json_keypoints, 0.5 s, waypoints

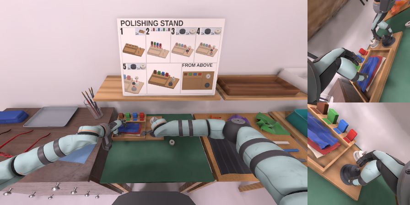R 495 -6 55, 0 8 -100, 100 0 1, 48, tips 13 9 104, 18 69 105, 3 69 105. L 458 181 118, 22 -13 -97, -84 48 -26, 36, tips 13 -15 105, 18 -63 105, 3 -64 105. Base. Head 0 37. Camera 141 1 642, 72 0 -69, 0 -100 0
{"right": {"points": [494.7, -15.4, 174.9, 461.5, -6.3, 55.1, 529.1, -6.1, 55.5], "thumb": [12.9, 9.2, 104.4], "index": [18.3, 69.3, 105.2], "middle": [3.2, 69.4, 105.1]}, "left": {"points": [431.5, 196.3, 234.2, 434.5, 193.9, 111.0, 481.7, 167.2, 125.4], "thumb": [12.9, -14.6, 104.6], "index": [17.6, -63.2, 105.1], "middle": [3.3, -63.5, 105.2]}, "base": [0.0, 0.0, 0.000], "head": [-0.002, 0.650]}

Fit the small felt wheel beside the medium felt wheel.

{"right": {"points": [491.0, -44.5, 194.1, 459.1, -35.4, 73.9, 526.4, -35.3, 74.9], "thumb": [13.1, 9.3, 104.3], "index": [18.2, 69.5, 105.2], "middle": [3.3, 69.6, 105.1]}, "left": {"thumb": [13.1, -14.1, 104.6], "index": [17.6, -63.7, 105.1], "middle": [3.3, -63.6, 105.2]}, "base": [0.1, 0.0, 0.000]}
